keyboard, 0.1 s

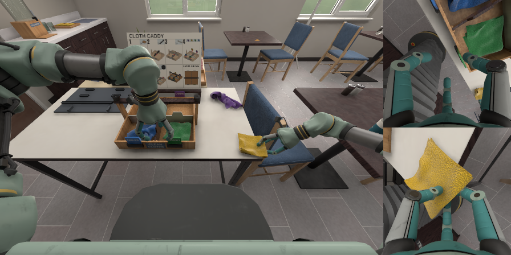R 341 532 353, -65 75 9, 75 66 -11, 16, tips 0 -18 146, 13 8 145, -13 8 145. L -122 371 304, 0 100 0, -1 0 100, 70, tips 0 43 146, 37 -21 146, -37 -21 147. Base. Head 0 48. Camera 535, 0 75 67, 100 0 0

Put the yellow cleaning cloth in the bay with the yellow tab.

R> r2 x3 thumb 0 2 -1 index -1 -1 0 middle 2 -1 0
